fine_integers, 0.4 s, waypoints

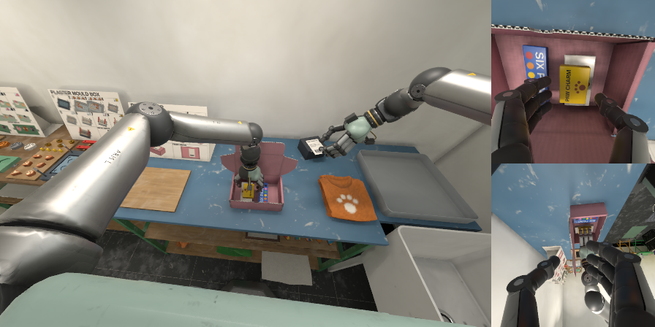R 619 -241 1115, 0 64 -76, -100 -1 -1, 42, tips 0 -30 145, 23 29 146, 0 29 146, -23 29 147. L 560 36 885, 1 1 -100, -1 100 1, 67, tips 0 44 145, 23 -42 146, 0 -41 146, -23 -41 146. Base. Head 6 49. Camera 135 6 1539, 65 7 -76, 10 -99 0
61944,-24067,111473,-18251,18021,6562,4156,0,-3033,14486,2303,2855,14643,0,2893,14649,-2303,2923,14678,56035,3592,88541,-219,31344,85,6743,0,4378,14452,2303,-4165,14618,0,-4135,14619,-2303,-4117,14615,0,0,0,1044,8543

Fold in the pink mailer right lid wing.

61905,-24092,111580,-18258,18027,6544,4188,0,-3026,14477,2303,2883,14649,0,2927,14668,-2303,2927,14681,54519,8461,96541,4083,30512,-1844,6849,0,4469,14432,2303,-4204,14620,0,-4174,14620,-2303,-4155,14617,-53,1,-1,1070,8541
